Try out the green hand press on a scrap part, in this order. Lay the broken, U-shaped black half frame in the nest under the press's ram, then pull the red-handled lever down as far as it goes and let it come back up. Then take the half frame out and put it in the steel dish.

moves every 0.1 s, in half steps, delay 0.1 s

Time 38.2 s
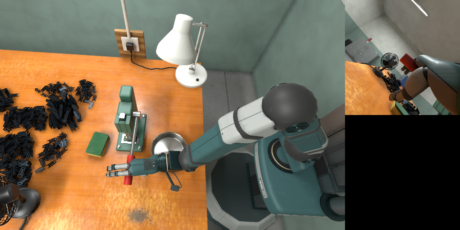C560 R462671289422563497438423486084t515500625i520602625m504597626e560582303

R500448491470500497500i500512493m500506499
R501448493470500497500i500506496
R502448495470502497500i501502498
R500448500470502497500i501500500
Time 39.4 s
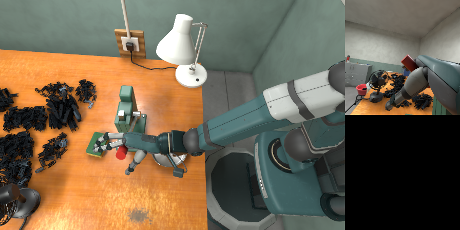C560 R462636291424553461435436541096t515488623i522605625m504606625e584569306

R500456531471508501500
R499458534471508501500i500504498
R501460538471508501500i500505498
R502462539471508501500
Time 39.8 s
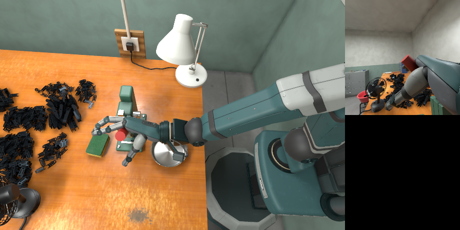C560 R462626297422543455437448558096t515488623i521604625m504606625e590567308

R500464540471508501500i500505498
R499466543471510501500
R500468545471510501500
R499470547472510503500
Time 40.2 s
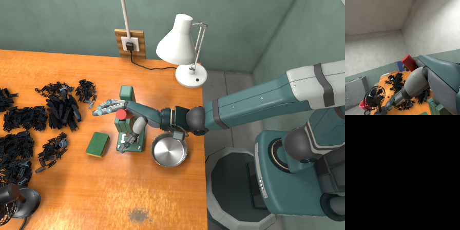C560 R462618306419533451442462572096t515488623i521606624m504606625e594566309

R500474549472510503500
R501476551472510503500
R501478551472510503500
R500480554472510503500
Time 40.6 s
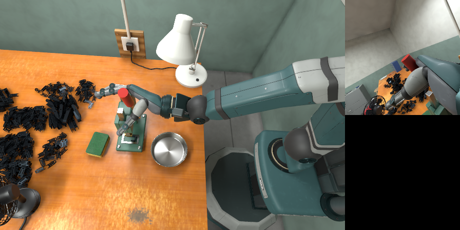C560 R462612316415521452448478582096t515488623i521606624m504606625e597565310

R500482554473510505500
R501486555473510505500
R501488555473510505500
R501492555472510507500i500502499
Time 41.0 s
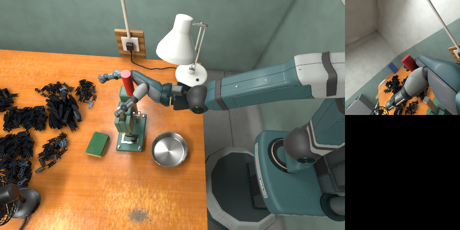C560 R462608327411508455455495589096t515488623i521606624m504606625e597565311

R502492557472510507500
R502488557474510506500
R502480553477510507500
R502454535487506505500
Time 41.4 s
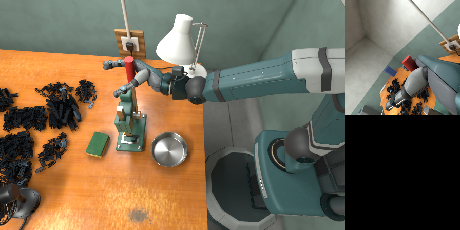C560 R462605339408495462461511592096t515488623i521605624m504606625e596565312

R502426517497504504500i500502499
R503414505
R501418502504500503500i500502499
R501432502i500503499
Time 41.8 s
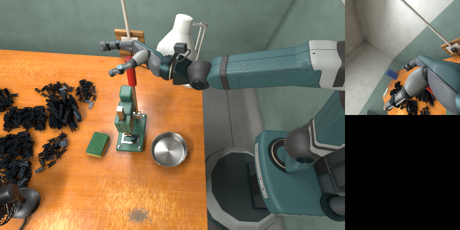C560 R462589342407491464463513592096t515488623i521603625m504606625e601564312

R501452502501500502500
R500474500
hold
hold
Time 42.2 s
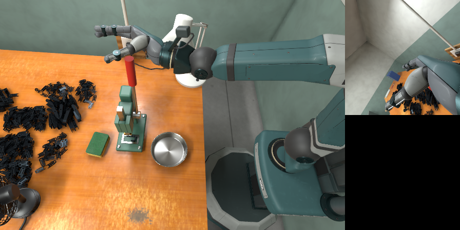C560 R462580342407491464463512592096t515488623i521605625m504606625e604564311

hold
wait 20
Rm500495501
Ri498501499m500472496
Ri496501499m501446477
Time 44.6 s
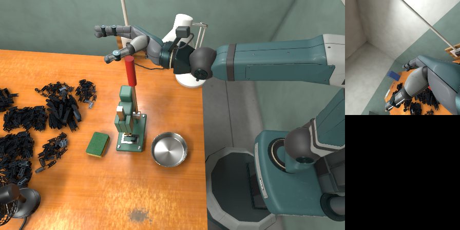C560 R462580342407491464463512592096t515488623i521605625m504603626e604564311

Ri495501499m502447460
Rm501468455
Rm501489472
hold
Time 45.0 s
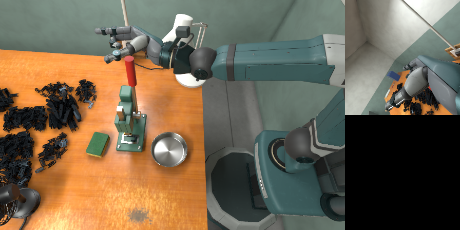C560 R462580342407491464463512592070t515488623i516602625m506544581e604564311

Rm500500496
Rm500500498
hold
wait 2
R504498482500496500500t500504501i499498500
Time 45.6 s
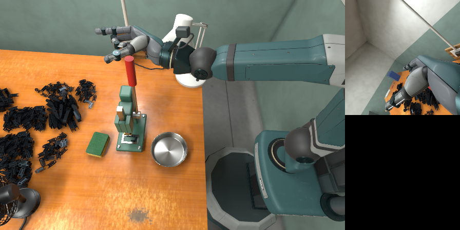C560 R462580342407491464463512592070t515488623i516602625m506544574e604564311

R512496461502494499500t500517501i499488500
R519494435502488499500t500516501i500489500
R523496417502486499500t500513500i500492499
R523504408504484498500t500512500i500491500
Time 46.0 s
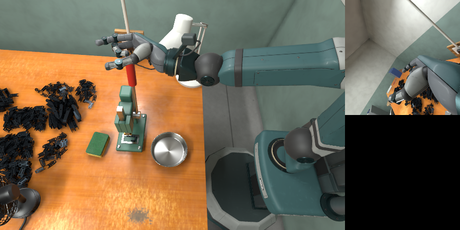C560 R465580331410491458457511590048t515503624i515590626m506544574e607564310

R523518408504482496500t500514500i500488500
R520546425507486492500t500513500i500489500
R516572447511490490500t500510500i500489500
R509590469512494487500t500509500i500488500
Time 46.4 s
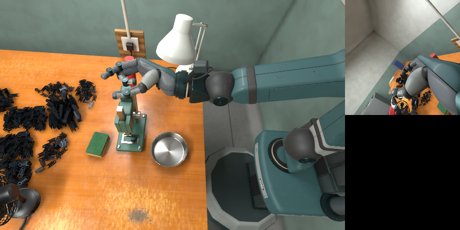C560 R470587314414497448448509585028t515518624i515578626m506544574e614563308

R504598482513496487500t500508500i500487500
R504600489513496487500t500509500i500487500
R505600493513498487500t500509500i500493500
R506598495513498487500t500503499i500495499
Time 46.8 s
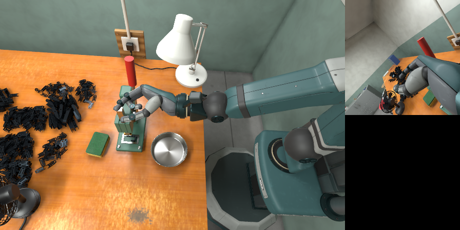C560 R471609311416511446447506584011t515528625i515563626m506544574e610563309

R508598498511498486500t501513496i502485495m500500498
R510600502511498486500t500503499i501495499m500500499
R510598506512498485500t501512497i502489496m500500498
R511598508512500485500t502517494i503485493m500500497
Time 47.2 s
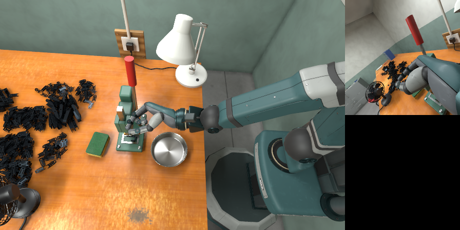C560 R474631311419524447446504584000t516536623i517553623m506544573e601564309

R512598510511500486500t500498501i499503501m500500501
R511598512512500485500t499493502i498510503
R510596515513498482500m500500503
R507594519517498480500
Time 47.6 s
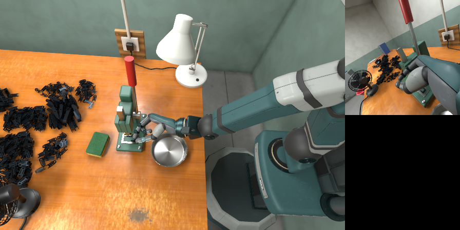C560 R476653313423538449446502584000t515536623i517557624m506544574e590567311

R503590523521496478500
R497576526522494478500
R495562530523494475500
R494554532525492474500
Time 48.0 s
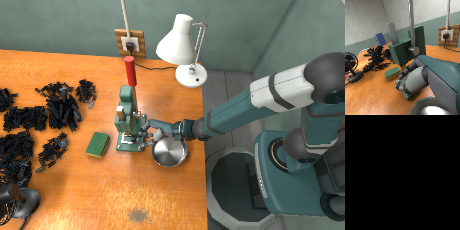C560 R477672318432557454443498582003t515533624i516560625m506544574e579571313

R492550533526490476500
R489546532522490478500
R490542530520490477500
R494534523515492481500
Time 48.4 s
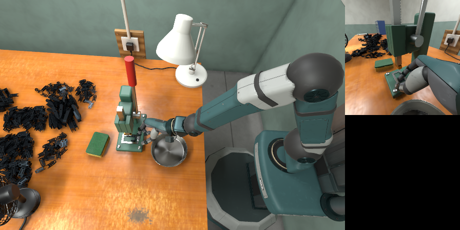C560 R475684325448576461436495577003t515533624i516560625m506544574e573574316

R496522518510494488500
R498510510506496495500
hold
hold
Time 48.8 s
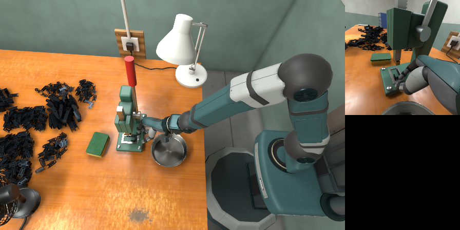C560 R475688328455582464432495574003t515533624i516560625m506544574e569576317

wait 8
R491502500494504496500
R482502500489506492500
R478502500487508488500
R476502501486510489500
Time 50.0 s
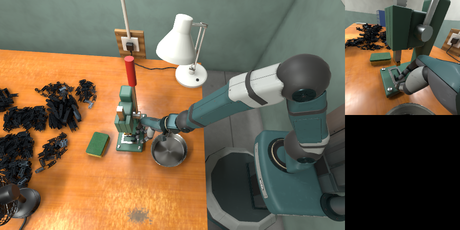C560 R473689328457582462434500575003t515533624i516560625m506544574e568577317

R476504501487510491500
R481506503491508491500
R490510503495504494500
R497512504
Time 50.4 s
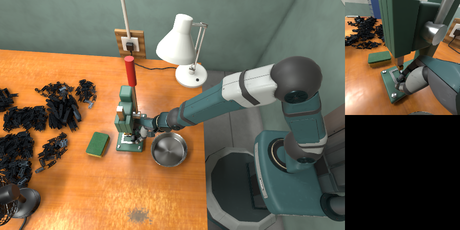C560 R468690328461581457440512579003t515533624i516560625m506544574e566579318

R504510504500502500500
R507504505
hold
R504500503t500500501
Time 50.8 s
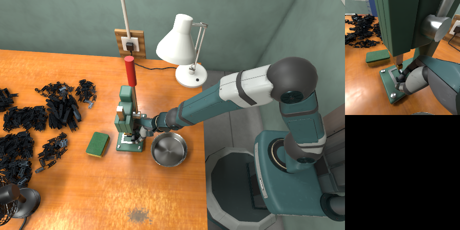C560 R468691329461581457441514580003t515533624i516559625m506544574e565580318

Ri499502501
hold
hold
hold
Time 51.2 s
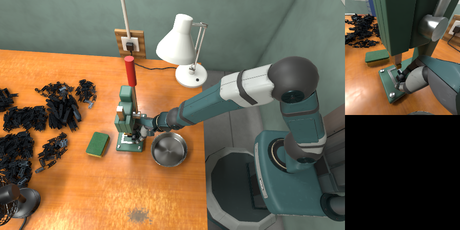C560 R469691329461581457441513580003t515533625i516560626m506544574e565580318

hold
Ri499502500
hold
hold
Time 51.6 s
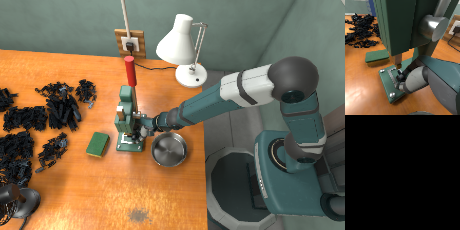C560 R469691329461581457441513580003t515533625i516560626m506544574e565579318

hold
hold
Rt501505498i500502500
hold
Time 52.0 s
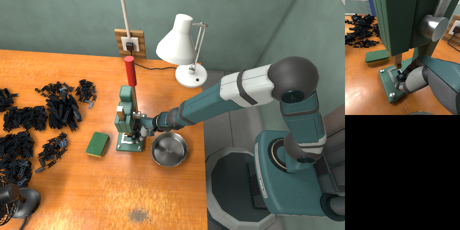C560 R469691329461581457441513580003t515533625i516560625m506544574e565579318

Rt501505498
Rt501505498
Rt501505498
Rt500505498
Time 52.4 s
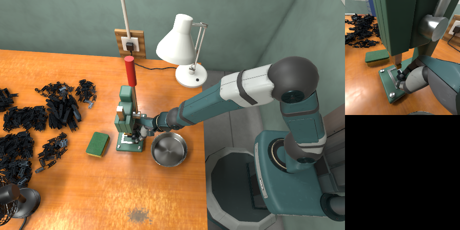C560 R469691329461581457441513580000t516538623i516560625m506544574e565579318

Rt500505498
hold
hold
R502490499
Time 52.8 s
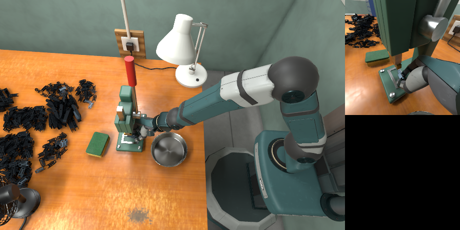C560 R469691329461581457441513580000t516542621i516561625m506544574e565579318

R507482496t500503499
R519480493
R530486489
R530490489
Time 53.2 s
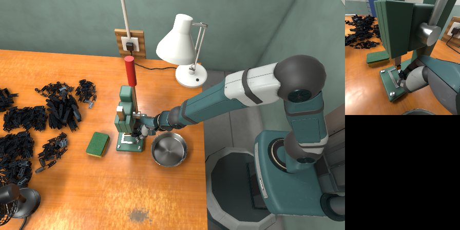C560 R471688328461581457441513580000t516545620i516562625m506544574e568577318

R525494492
R513498495
hold
hold
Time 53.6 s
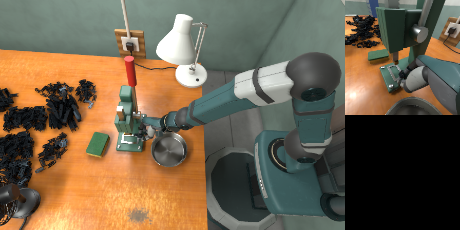C560 R476687327460581457441513580000t516545620i516562625m506544574e572575317

R499500498500500500500
R503496496
R515486490503496501500
R530476480506492504500
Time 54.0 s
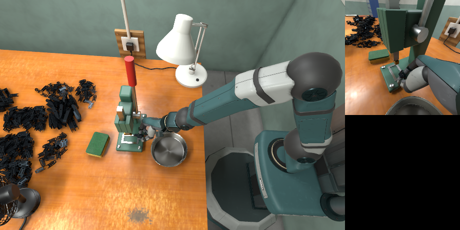C560 R477686326461581457441513579000t516545620i516562625m506544574e572575316

R553468471512486505500
R570468465517480507500
R579488467520478508500
R575512471518482509500
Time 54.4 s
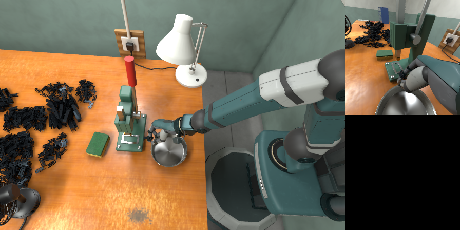C560 R489680320462584461431502572000t516545620i516562625m506544574e584569313

R557534476512488505500
R540546482505494502500
R521542489
R510532493500498500500
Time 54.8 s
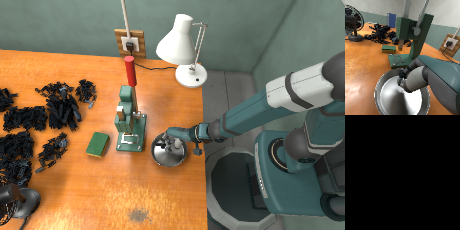C560 R501688316461585464426494567000t516545620i516562625m506544574e586568312

R504528496
R501526497
R500516500
hold
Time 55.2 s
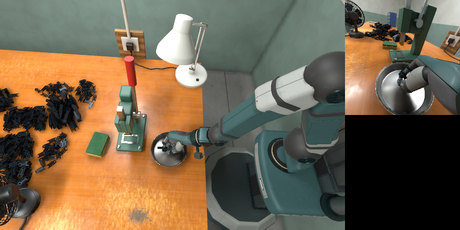C560 R502694316462585464425494566000t516545620i516562625m506544574e580571313

hold
hold
Rt499487504i500499500
hold
hold
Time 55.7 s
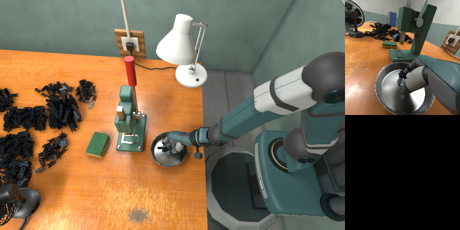C560 R502694316462585464425494566000t516543621i516561625m506544574e579571313

R498492505500502500500
R498484510t500499501
R501480511500504500500
R501476511
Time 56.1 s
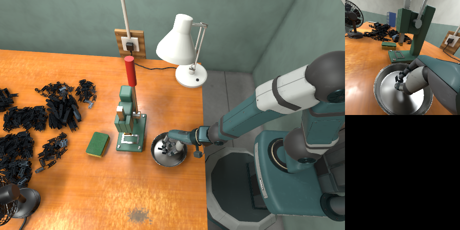C560 R502692317461585464426494567004t515533624i516561625m506544574e581570313

R497468508
R496462504
R496464502
R498470501
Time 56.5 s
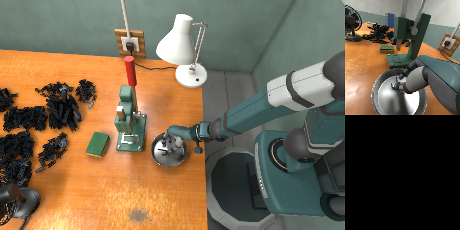C560 R501685318461585465427494568004t515533625i516561625m506544574e588568312

R500482500
hold
hold
hold
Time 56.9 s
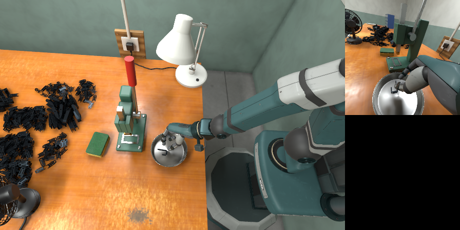C560 R501681318461585465427494568004t515533625i516561625m506544574e592566312

R500482500t500488500i499512500
R500460500t500476500i499524500
R501438502t500467500i499533500
R500422500t501469499i500531499
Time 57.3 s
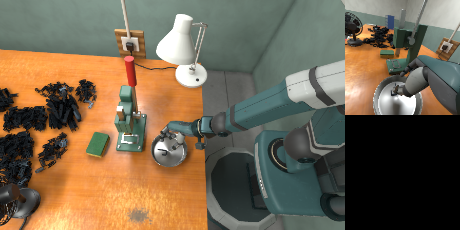C560 R501675318461585465427494568028t515517625i515577626m506544574e597565311

R500414500
R500418500t500486498i501511498
R498436501
R500458500
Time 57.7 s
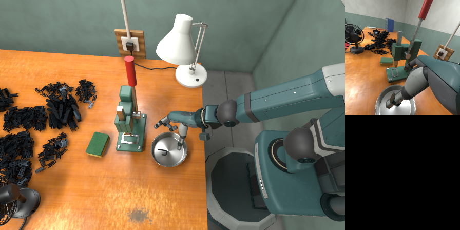C560 R501658319461585465427494568069t515490624i515604624m506544574e613563308

R500478500
hold
hold
hold
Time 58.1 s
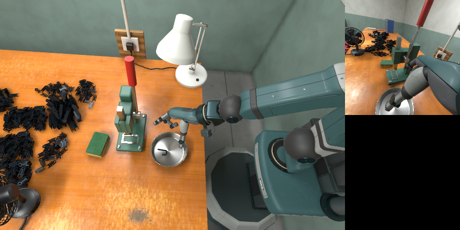C560 R501654319461585465427494568072t515487623i515605624m506544574e617563308

R500500500
hold
hold
hold
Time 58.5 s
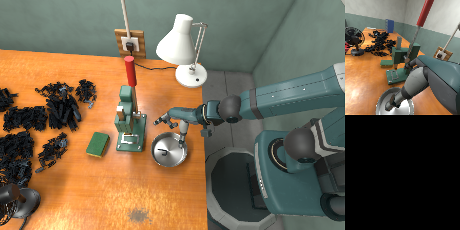C560 R501654319461585465427494568072t515487623i515605624m506544574e617563308

hold
hold
